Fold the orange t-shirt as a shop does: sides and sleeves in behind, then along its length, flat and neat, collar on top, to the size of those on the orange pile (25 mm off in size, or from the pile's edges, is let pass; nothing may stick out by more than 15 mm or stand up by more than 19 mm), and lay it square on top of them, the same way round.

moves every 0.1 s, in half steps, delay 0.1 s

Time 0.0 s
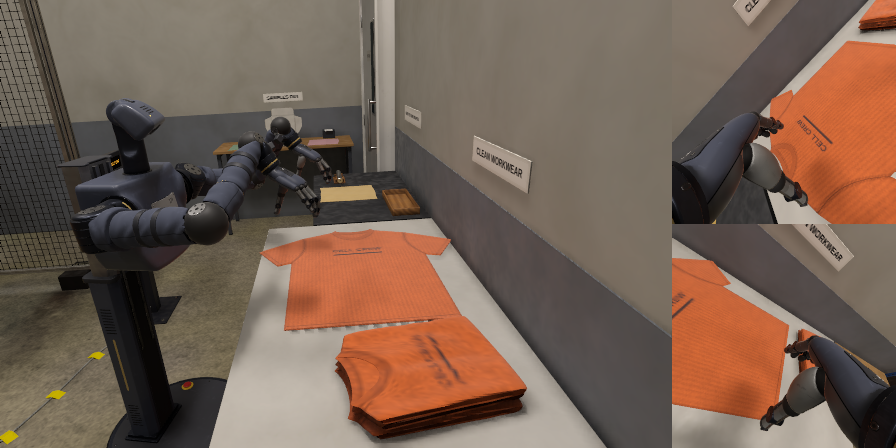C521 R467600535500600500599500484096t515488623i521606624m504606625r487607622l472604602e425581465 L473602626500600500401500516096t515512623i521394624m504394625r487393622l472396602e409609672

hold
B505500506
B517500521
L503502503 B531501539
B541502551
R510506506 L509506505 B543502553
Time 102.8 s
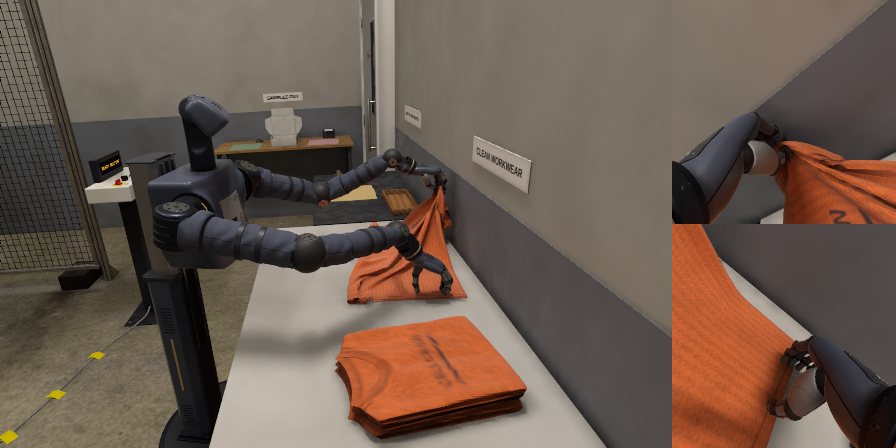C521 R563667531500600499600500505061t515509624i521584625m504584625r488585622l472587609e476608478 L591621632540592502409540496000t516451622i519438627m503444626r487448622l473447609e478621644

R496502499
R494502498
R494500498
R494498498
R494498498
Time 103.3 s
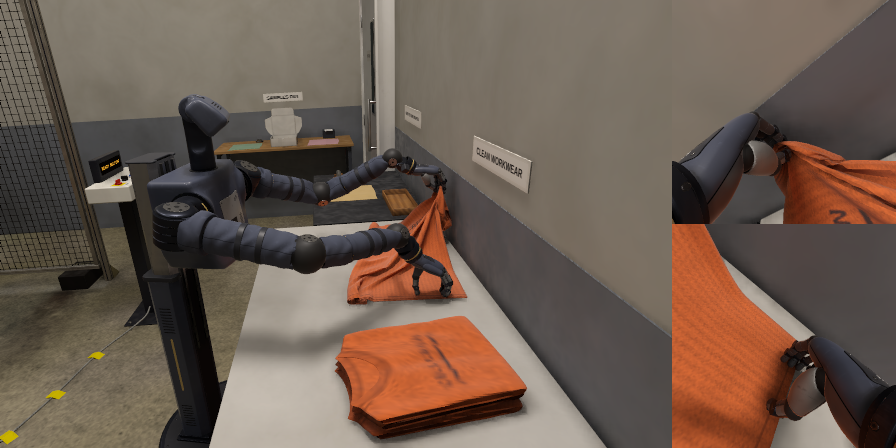C521 R564668531500600499600500505061t515509624i521584625m504584625r488585622l472587609e476609479 L591621632540592502409540496000t516451622i519438627m503444626r487448622l473447609e478621644

hold
hold
R494498498
R494502498t500501501
R494504498
R494506498
R494508498
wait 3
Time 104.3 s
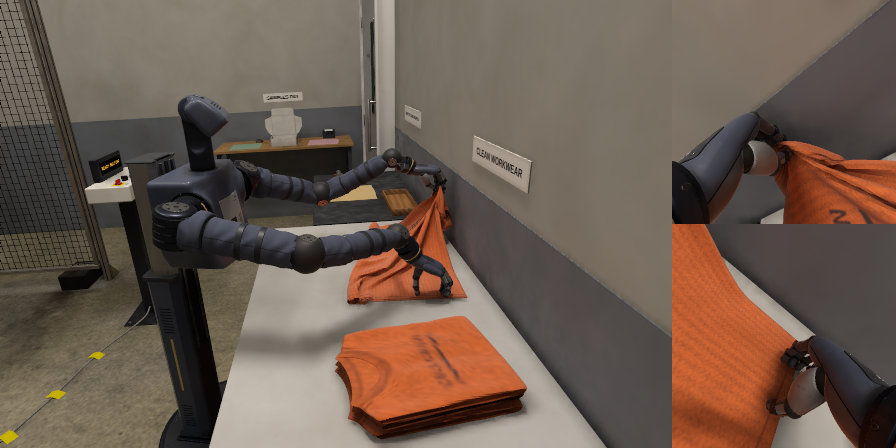C521 R563669531500600499600500505061t515509625i521584625m504584625r488585622l472587609e476609479 L591621632540592502409540496000t516451622i519438627m503444626r487448622l473447609e478621644

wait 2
Rt500504499i500495500m500495500r500495500l500494500
hold
R494506498t500504500i500495500r500495500l500495500
Rt500505500i500495500m500495500r500495500l500494500
Rt500505500i500495500r500495500l500494500
Ri500495500m500496500r500495500l500494500
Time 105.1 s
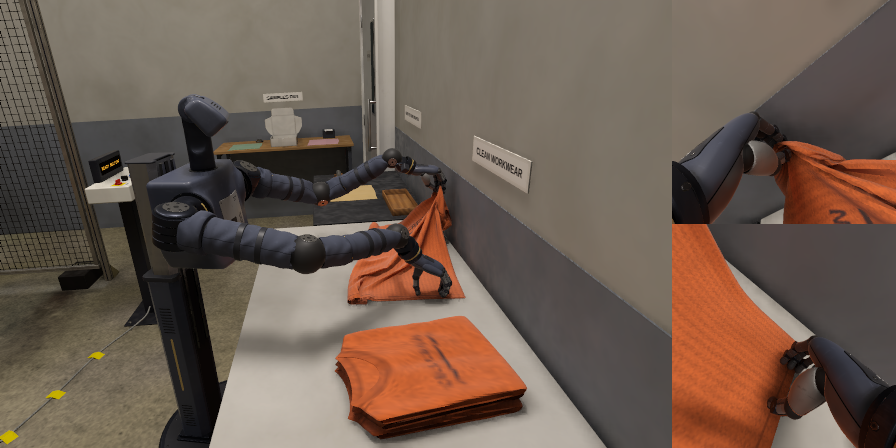C521 R563669531500600499600500505052t515512624i521579625m504578625r488578622l472578609e476609479 L591621632540592502409540496000t516451622i519438627m503444626r487448622l473447609e478621644

Rt500505500i500495500m500496500r500495500l500494500
Rt500505500i500495500m500496500r500495500l500495500
Rt500505500i500495500m500496500r500495500l500495500
Rt500505500i500495500m500496500r500495500l500495500
Rt500505500i500495500m500496500r500495500l500495500
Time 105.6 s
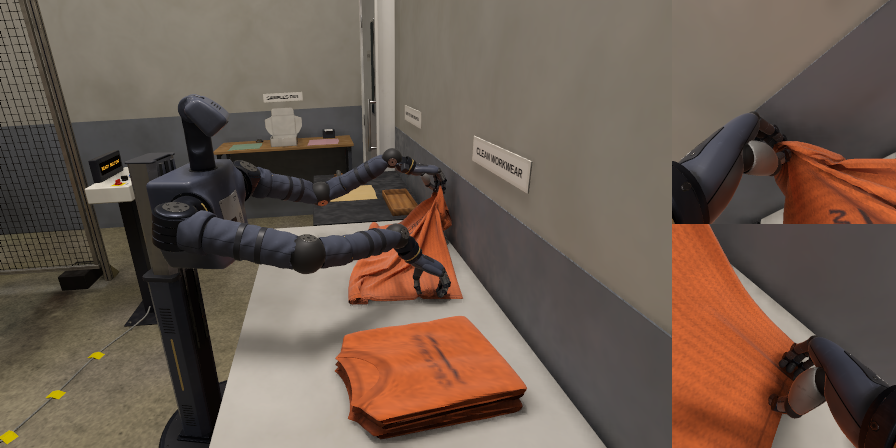C521 R563669531500600499600500505042t515516624i521573625m504572625r488570622l472570609e476609479 L591621632540592502409540496000t516451622i519438627m503444626r487448622l473447609e478621644

Rt501505500i500495500m500496500r500495500l501495500
R495508496t501505500i500495500m500496500r500495500l501495500
R495506496t501505500i500495500m500496501r500495500l500495500
Rt500506500i500495500m500496501r500495500l500495500
Ri500495500m500496500r500495500l500495500
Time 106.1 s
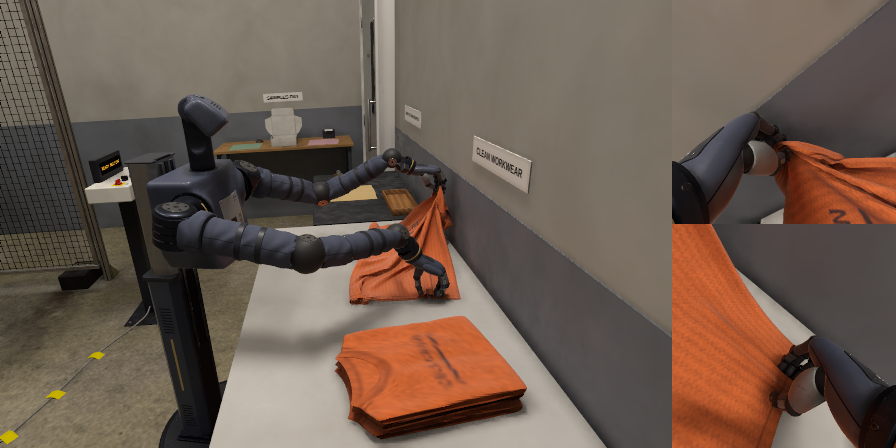C521 R564669531500600500600500505032t515520624i521567625m504566625r488563622l472562609e476609479 L591621632540592502409540496000t516451622i519438627m503444626r487448622l473447609e478621644

Rt500506500i500495500m500495500r500495500l500495500
Rt500506500i500495500m500495500r500495500l500495500
Rt500506500i500495500m500496500r500495500l500495500
Rt500506500i500495500m500495500r500495500l500495500
Rt500507500i500494500m500495500r500495500l500495500
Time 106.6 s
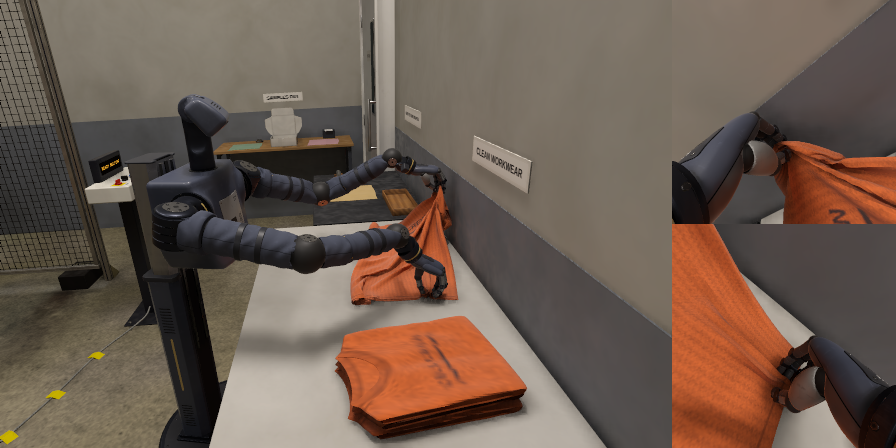C521 R564669531500600500600500505020t515526625i521561626m504559625r488556622l472555609e476609479 L591621632540592502409540496000t516451622i519438627m503444626r487448622l473447609e478621644

Rt500507500i500494500m500495500r500495500l500496500
Rt501507500i500494500m500495500r500495500
Rt501507499i500493499m500495500r500496500
Rt501508500i500493499m500495500
Rt501503500i500494499m500495500
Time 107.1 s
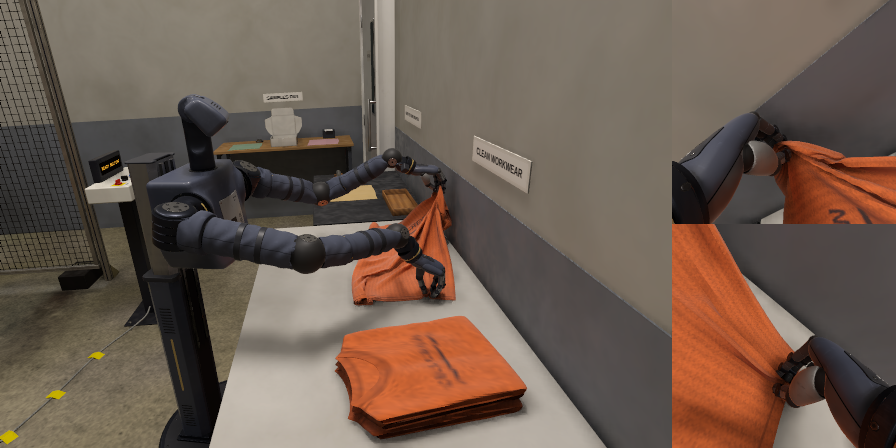C521 R564668531500600500600500505005t514532625i521552626m504552626r488548622l472549609e476609479 L591621632540592502409540496000t516451622i519438627m503444626r487448622l473447609e478621644

Rt501507498i500496499m500498499
Rt502520493i499489496m500494497
Rt503531488i498485494m500492496
Rt504535485i497483492m501490495
Ri497483492
R495506496t504535485
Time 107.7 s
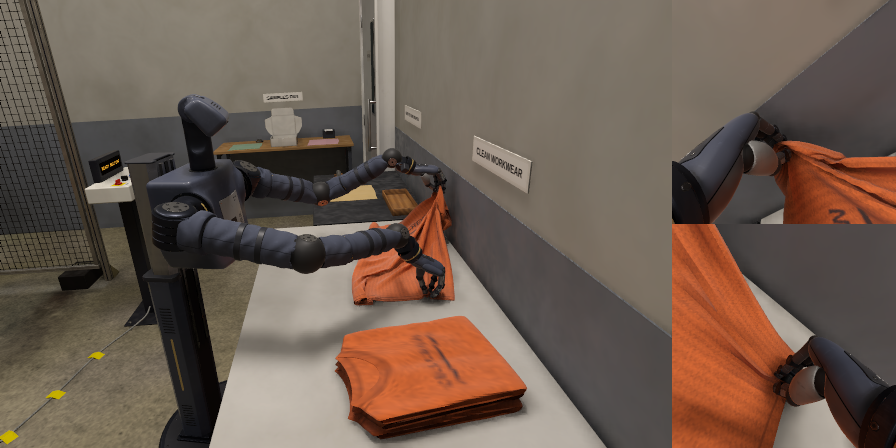C521 R563668531500600499600500505002t515534625i522549625m504550626r488547622l472549609e476609479 L591621632540592502409540496000t516451622i519438627m503444626r487448622l473447609e478621644

hold
hold
hold
hold
hold
hold
R494504498
hold
hold
R494506498
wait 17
L493474499
hold
hold
R496504499 L494474498
hold
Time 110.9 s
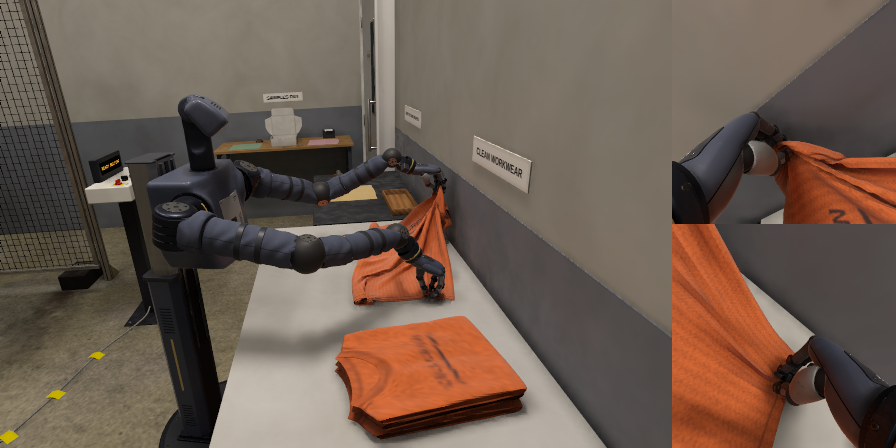C521 R563668531500600499600500505002t515534625i522550626m505551626r488547622l472549609e476609479 L591621632540592502409540496000t516451622i519438627m503444626r487448622l473447609e478621644

R494502498 L491474498
L491472498
R495500496e500498500 L493472499e499486504
L493472499e499488504
R496498499 L491472498e499490504
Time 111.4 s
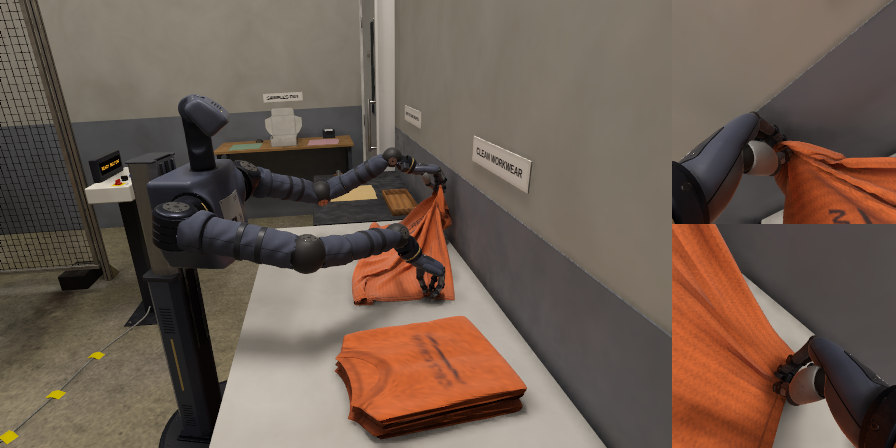C521 R563668531500600499600500505002t515534625i522550626m505551626r488547622l472549609e476608479 L591620632540592502409540496000t516451622i519438627m503444626r487448622l473447609e478620644

R494496498 L491472498e500492503
R494496498 L491470498e500492503
R496494499 L491470498e499494502
R496492499 L491470498e500490503
R494490498 L491470498e499490504
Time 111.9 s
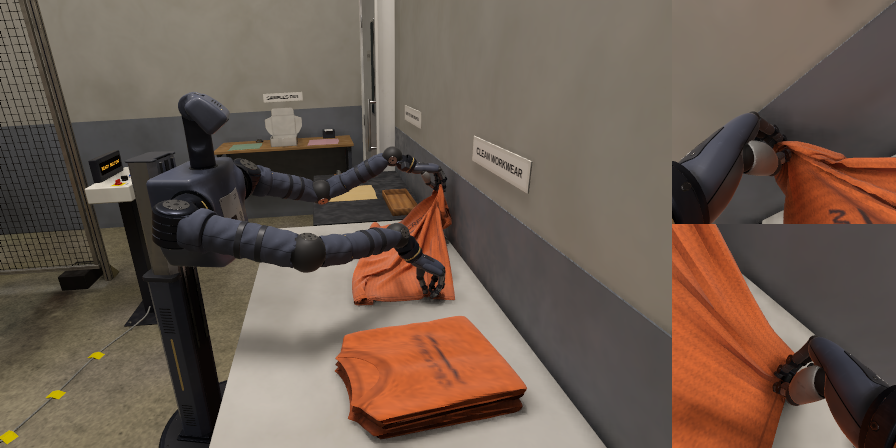C521 R564668531500600499600500505002t515534625i522550626m505551626r488547622l472549609e476608479 L591619632540592502409540496000t516451622i519438627m503444626r487448622l473447609e478619644

R494490498 L491468498e499492502
R494490498 L490468497e499492502
R494490498 L490468497e498488506
R494490498 L490468499
R496488499 L490468499
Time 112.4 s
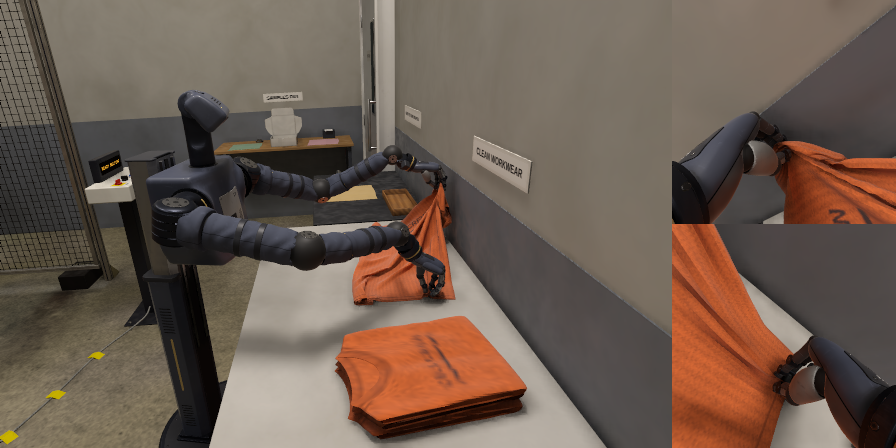C521 R563667531500600499600500505002t515534625i522550626m505551626r488547622l472549609e476606479 L592618632540592502409540496000t516451622i519438627m503444626r487448622l473447609e478618645

R496488499e500494500 L491468498e500488503
R494488498e500492500 L491466498e497490500
R494488498e498492499 L490466497e499490502
R494490498e500494500 L490468497e497490503
R494488498e500494500 L490466499e497490503
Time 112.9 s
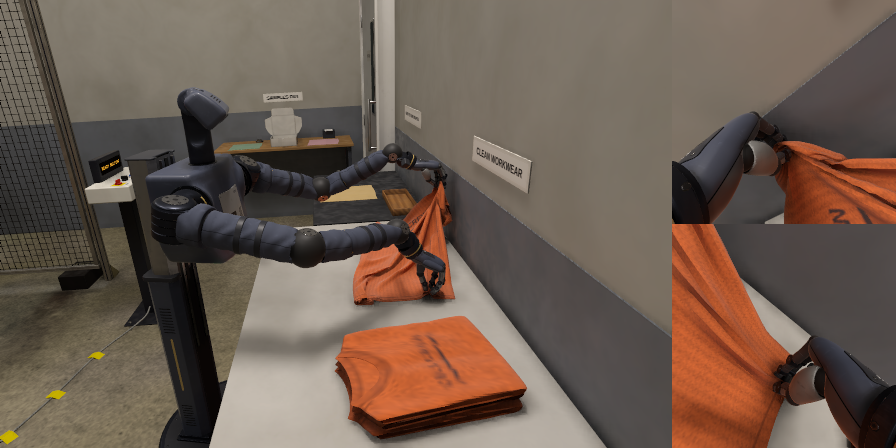C521 R564665531500600499600500505002t515534625i522550626m505551626r488547622l472549609e476605479 L592616632540592502409540496000t516451622i519438627m503444626r487448622l473447609e478616644

R494488498e500494500 L490466499e500488503
R494488498e500492500 L491468498e500488503
R494488498e500492500 L491466498e500488503
R494488498e500492500 L490466497e499488504
R494488498e500492500 L490466497e499488504
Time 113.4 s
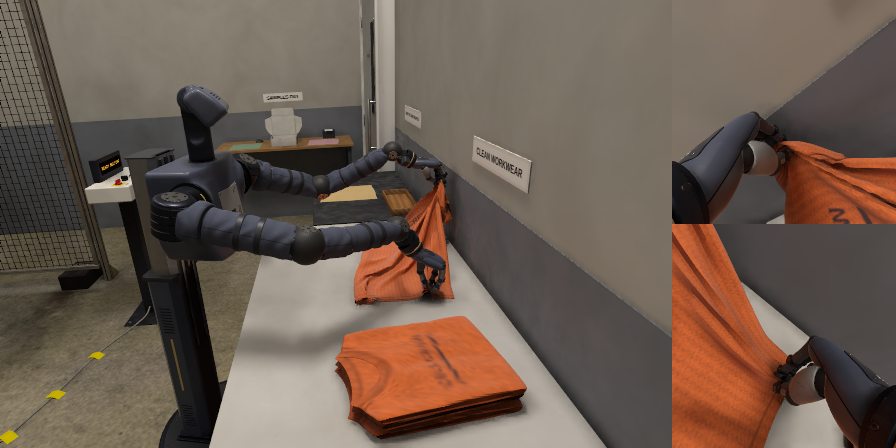C521 R564663531500600499600500505002t515534625i522550626m505551626r488547622l472549609e476603479 L592615632540592502409540496000t516451622i519438627m503444626r487448622l473447609e478614644

R494486498e500492500 L490464499e500486503
R494486498e500492500 L491464498e500488500
R493488499e500492500 L490464497e499488502
R494488498e500492500 L490466497e497488503
R496486499e500492500 L490466499e499486504
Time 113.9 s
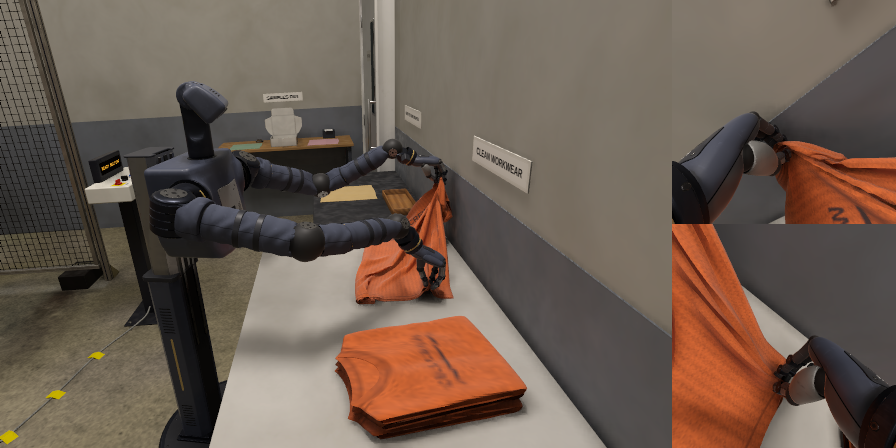C521 R564661531500600499600500505002t515534625i522550626m505551626r488547622l472549609e476600479 L592612632540592502409540496000t516451622i519438627m503444626r487448622l473447609e478612644

R496486499e500492500 L490466499e499486504
R493486499e500492500 L491464498e497486503
R494484498e498490499 L491462498e499486502
R494486498e498490499 L490464497e500486503
R494486498e500490500 L490464497e499486504
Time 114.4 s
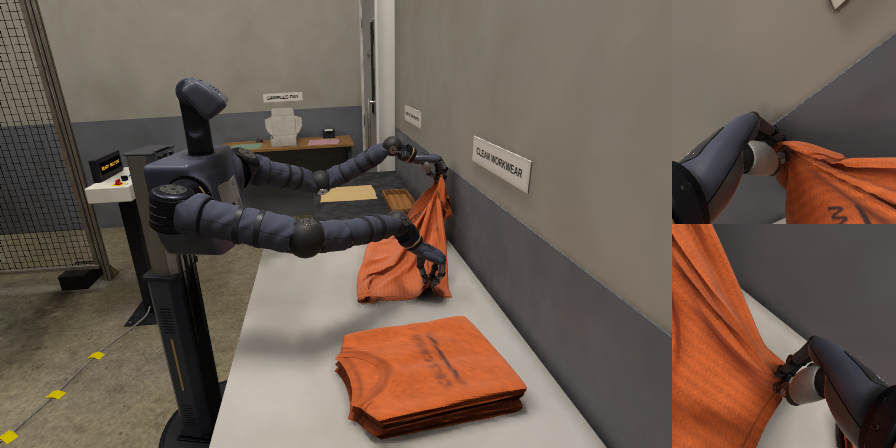C521 R564659531500600499600500505002t515534625i522550626m505551626r488547622l472549609e476598479 L592610632540592502409540496000t516451622i519438627m503444626r487448622l473447609e478610644

R494484498e498490499 L490464499e499486504
R494484498e498490499 L490462499e497486503
R494486498e500490500 L488462498e499486502
R494486498e500490500 L490464497e500486503
R494486498e498490499 L491464498e502482504
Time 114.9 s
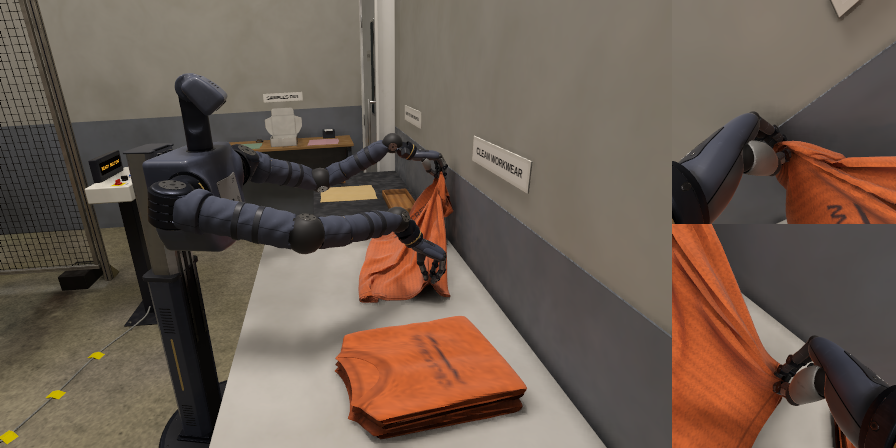C521 R564656531500600499600500505002t515534625i522550626m505551626r488547622l472549609e476595479 L592607632540592502409540496000t516451622i519438627m503444626r487448622l473447609e478607644

R494484498e498490499 L491462498e499484504
R493484499e498490499 L488462498e500486503
R493484499e498490499 L488464498e500484503
R494484498e500490500 L490462497e499484502
R494484498e500490500 L491462498e500486500
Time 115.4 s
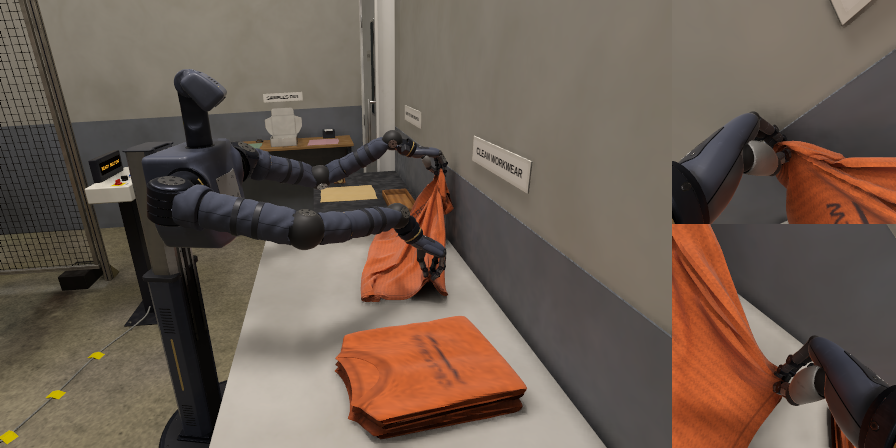C521 R564653531500600499600500505002t515534625i522550626m505551626r488547622l472549609e476592479 L592604632540592502409540496000t516451622i519438627m503444626r487448622l473447609e478604645

R494484498e501490498 L491462498e499484502
R494484498e500488497 L490462497e497484503
R494484498e500488497 L488462498e497484503
R494484498e500490500 L488462498e497486503
R494484498e500490500 L490462499e499486502
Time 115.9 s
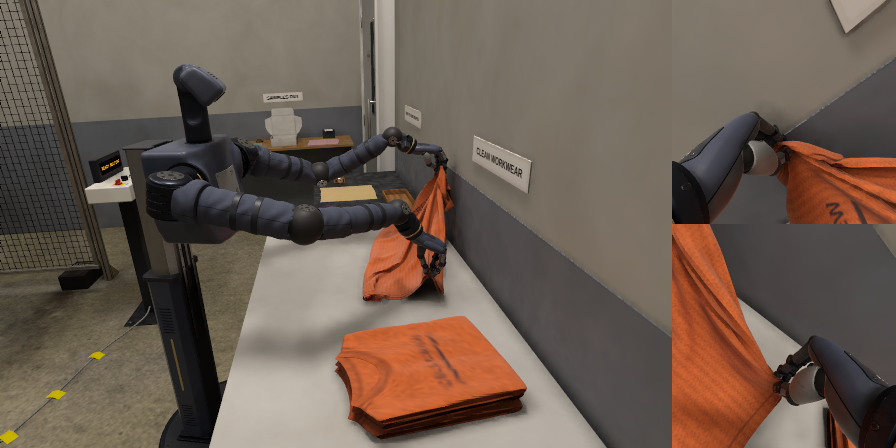C521 R564650531500600499600500505002t515534625i522550626m505551626r488547622l472549609e476589479 L592601632540592502409540496000t516451622i519438627m503444626r487448622l473447609e478601644

R493484499e500488497 L491464498e499484502
R493484499e500488497 L490464497e497484503
R494484498e498490499 L488462498e499484504
R493484496e498490499 L488462498e499484504
R494484498e498488499 L491462498e497484503
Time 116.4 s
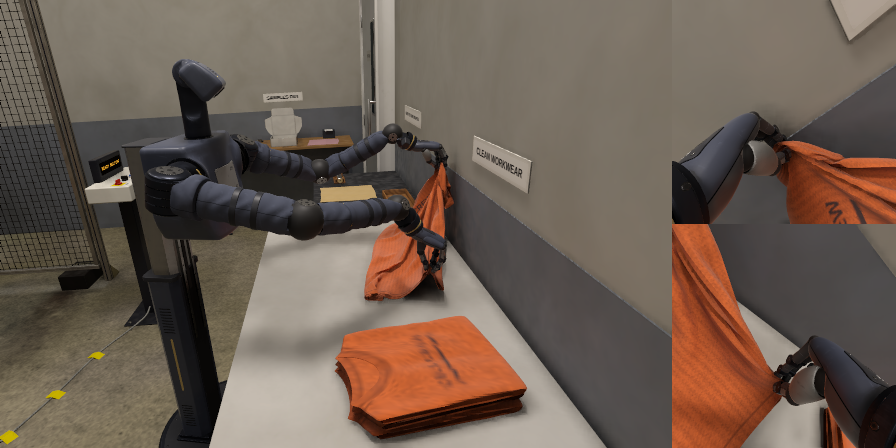C521 R564647531500600499600500505002t515534625i522550626m505551626r488547622l472549609e476586479 L592598632540592502409540496000t516451622i519438627m503444626r487448622l473447609e478598644

R494484498e500488500 L491462498e500484503
R494484498e500488500 L490460497e502482504
R494484498e498488499 L488460498e499482504
R494482498e498490499 L488460498e497484503
R491484498e498490499 L488462498e500486503
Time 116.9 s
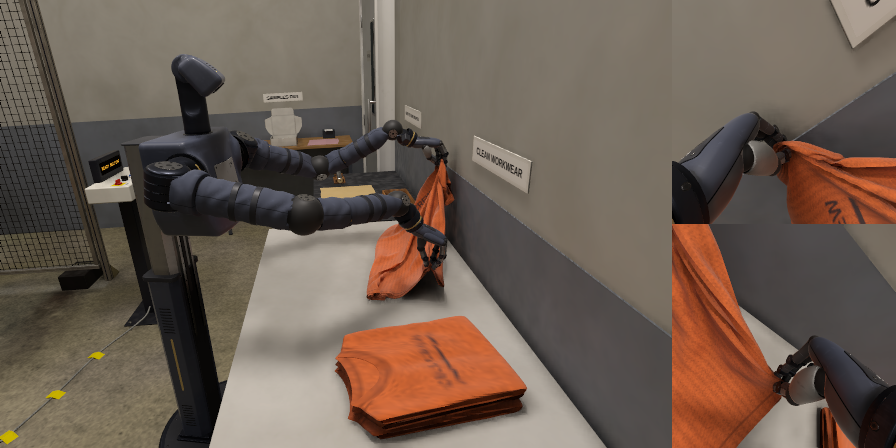C521 R564644531500600499600500505002t515534625i522550626m505551626r488547622l472549609e476583479 L592596632540592502408540496000t516451622i519438627m503444626r487448622l473447609e478595645

R491484498e500488497 L490462497e500484503
R494484498e500488500 L490462497e500482503
R494484498e500490500 L490462499e499484502
R494484498e500490500 L488462498e499486502
R494484498e500490500 L490462497e499486502
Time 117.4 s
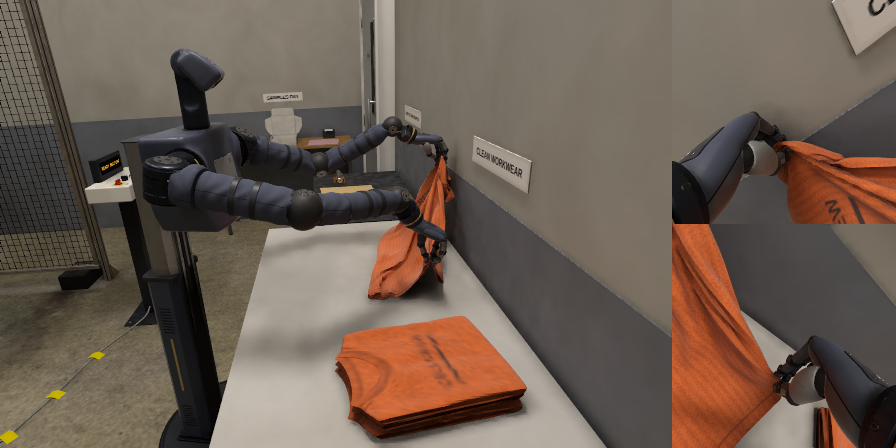C521 R564641531500600499600500505002t515534625i522550626m505551626r488547622l472549609e476580479 L592592632540592502409540496000t516451622i519438627m503444626r487448622l473447609e478592644

R494482498e500488500 L490462497e500484503
R494484498e500488497 L490462497e499484502
R493484496e500490497 L488462498e499484504
R493484496e500490497 L488462498e499484504
R493484499e500490500 L488462498e500482503
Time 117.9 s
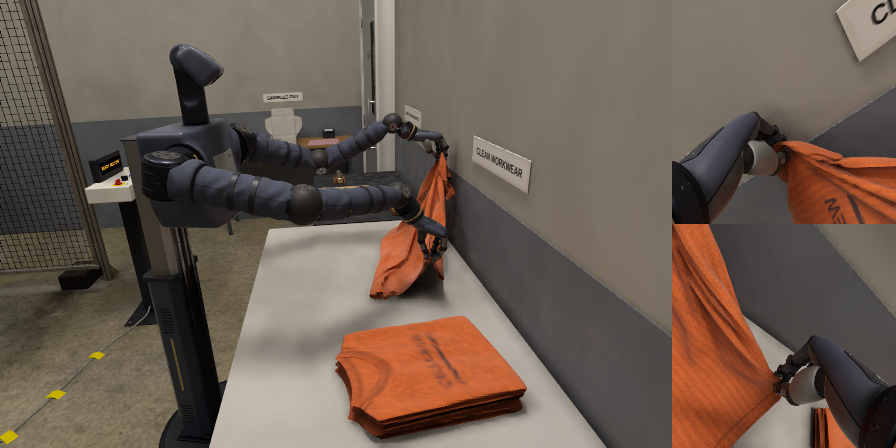C521 R564638531500600499600500505002t515534625i522550626m505551626r488547622l472549609e476577479 L592589632540592502408540496000t516451622i519438627m503444626r487448622l473447609e478589644

R493484499e500490500 L490462497e499484502
R494484498e500490500 L490462497e500486500
R493484496e501490498 L488462498e500486503
R494484498e500488497 L488464498e500482506
R494484498e500490500 L488462498e500482506
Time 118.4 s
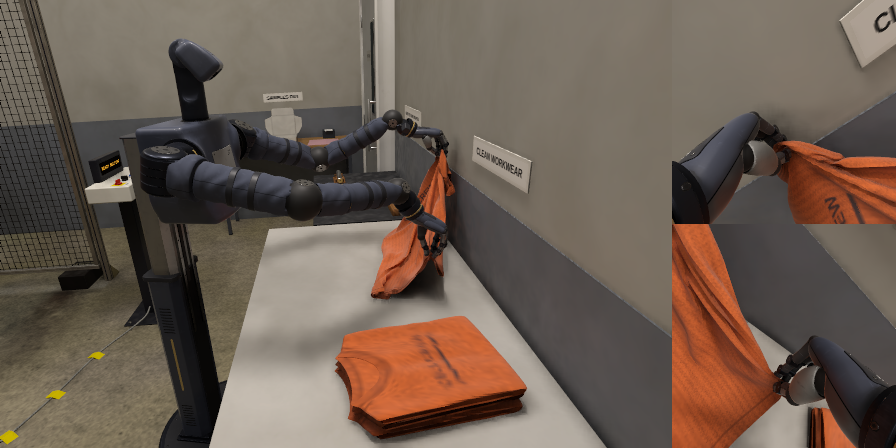C521 R564635531500600499600500505002t515534625i522550626m505551626r488547622l472549609e476575479 L592586632540592502409540496000t516451622i519438627m503444626r487448622l473447609e478586644

R493484499e500490500 L490462497e500482503
R491486498e498490499 L490462497e500486500
R493486496e498490499 L488462498e500488500
R493486496e498490499 L488464498e500488503
R494484498e500490500 L490464497e497486503
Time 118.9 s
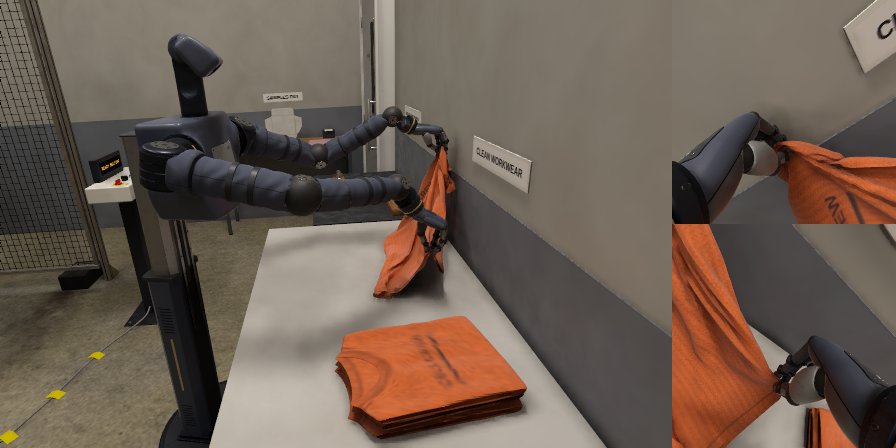C521 R564632531500600499600500505002t515534625i522550626m505551626r488547622l472549609e476572479 L592584632540592502409540496000t516451622i519438627m503444626r487448622l473447609e478583644

R494484498e500490500 L490464497e497486503
R491486498e498492499 L488462498e499486504
R491486498e498492499 L488464498e499486504
R494486498e500490500 L490464497e500484503
R494486498e500490500 L490464497e500488500
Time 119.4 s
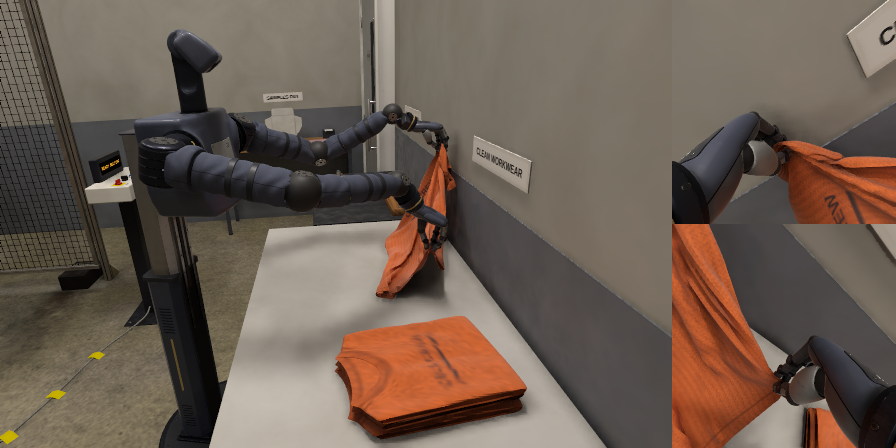C521 R564630531500600499600500505002t515534625i522550626m505551626r488547622l472549609e476569479 L592581632540592502409540496000t516451622i519438627m503444626r487448622l473447609e478581645

R494486498e498492499 L488464498e500488503
R493486496e500492497 L488464498e499488502
R491486498e500492497 L488464498e497486503
R491486498e500492500 L490464497e499486504
R493486496e500492500 L488464498e499488504
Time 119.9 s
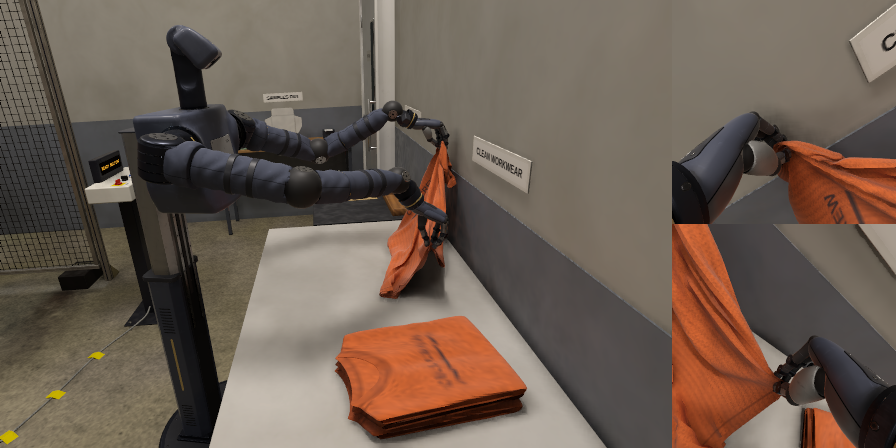C521 R564627531500600499600500505002t515534625i522550626m505551626r488547622l472549609e476567479 L592579632540592502409540496000t516451622i519438627m503444626r487448622l473447609e478579644

R494486498e500492500 L488464498e497488503
R494488498e500492500 L488466498e497488503
R491488498 L490466497e499486504
R491488498 L490466497e500488503
R493488496 L488466498e500488503
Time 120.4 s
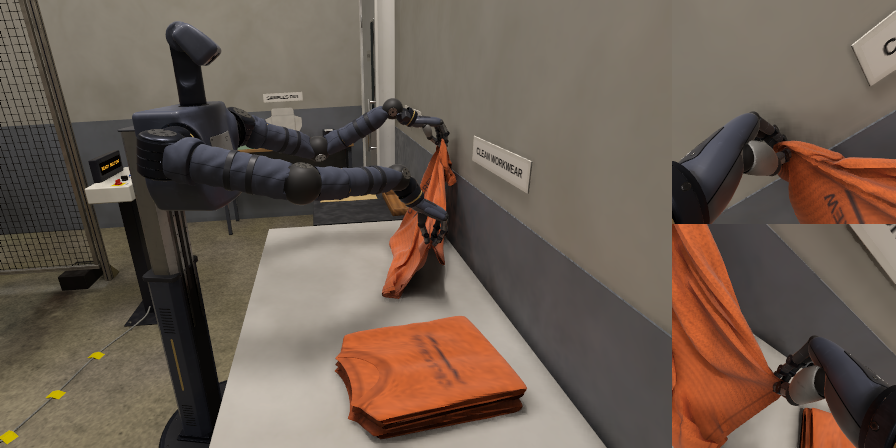C521 R564625531500600499600500505002t515534625i522550626m505551626r488547622l472549609e476565479 L592577632540592502408540496000t516451622i519438627m503444626r487448622l473447609e478576645

R494488498 L488466498e500488503
R494488498 L488470498e500492500
R496496499 L493488499
hold
hold
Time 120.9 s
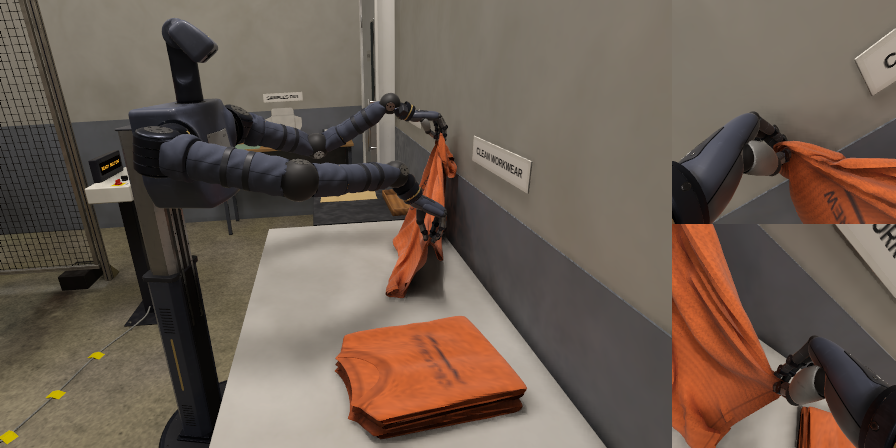C521 R563623531501600500600499505002t515534625i522550626m505551626r488547622l472549609e476563479 L590572632542591502409542496000t516451622i519438627m503444625r487448622l473447609e478575645

hold
hold
hold
L497496497
hold
